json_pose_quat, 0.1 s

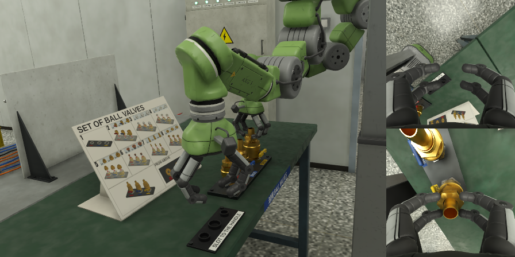R 301 -13 106, 0 0 -100, 94 -34 0, 31, tips 18 -24 130, 18 23 130, -18 22 130, -18 -23 130. L 134 642 220, 0 0 -100, 67 74 0, 37, tips 19 27 130, 18 -26 131, -18 -26 130, -18 26 131. Base. Camera -140 1168 532, 48 -83 -29, -87 -48 -8
{"right": {"position": [0.301, -0.013, 0.106], "rotation": [0.000, 0.820, 0.572, -0.002], "gripper": 0.031, "thumb": [0.018, -0.024, 0.130], "index": [0.018, 0.023, 0.130], "middle": [-0.018, 0.022, 0.130], "ring": [-0.018, -0.023, 0.130]}, "left": {"position": [0.134, 0.642, 0.220], "rotation": [0.001, 0.360, 0.933, -0.002], "gripper": 0.037, "thumb": [0.019, 0.027, 0.130], "index": [0.018, -0.026, 0.131], "middle": [-0.018, -0.026, 0.130], "ring": [-0.018, 0.026, 0.131]}, "base": [0.000, 0.000, 0.000]}

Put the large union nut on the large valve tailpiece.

{"right": {"position": [0.301, -0.013, 0.102], "gripper": 0.016, "thumb": [0.018, -0.021, 0.128], "index": [0.018, 0.014, 0.126], "middle": [-0.018, 0.015, 0.127], "ring": [-0.018, -0.012, 0.126]}, "left": {"position": [0.133, 0.642, 0.220], "thumb": [0.019, 0.026, 0.130], "index": [0.018, -0.027, 0.131]}}
